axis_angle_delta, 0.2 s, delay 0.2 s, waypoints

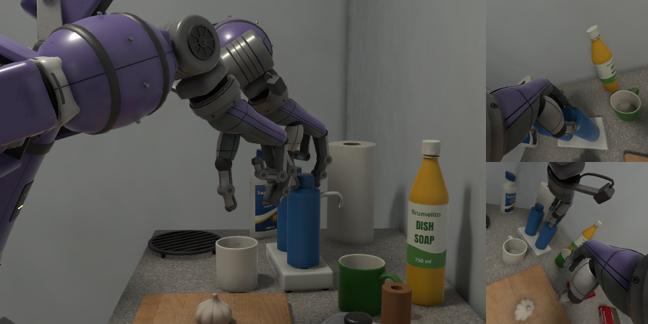R 424 -263 193, 0 0 -100, 88 47 0, 50, tips 15 14 124, 24 79 125, 6 79 125, -10 40 66. L 523 -88 180, 0 0 -100, -88 -47 0, 24, tips 17 -27 124, 24 -66 125, 6 -66 124, -10 -40 63. Base. Camera 365 -1027 371, 6 98 -17, 100 -6 -1

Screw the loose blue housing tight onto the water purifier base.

right position: 0.1 0.0 0.0; rotation: -0.92 0.36 -0.15 0.1; gripper: 5.0; thumb: 0.0 0.0 0.0; index: 0.0 0.1 0.0; middle: -0.1 0.1 0.0; ring: 0.0 0.0 0.0
left position: 0.2 0.1 0.1; rotation: 0.00 0.01 -1.00 50.5; gripper: 0.9; thumb: -0.1 -2.5 -0.8; index: -0.2 1.3 -0.5; middle: 0.0 1.1 -0.4; ring: 0.0 0.0 -0.4
base: 0.0 0.0 0.0
